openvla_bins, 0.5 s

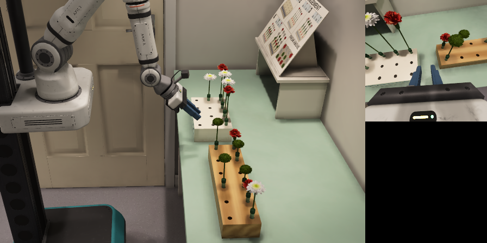R 51 -27 1555, 71 60 37, -1 53 -85, 24. Base. Camera 1750, 2 -85 -53

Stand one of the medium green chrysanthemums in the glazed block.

145 161 81 127 134 133 55 128 128 128
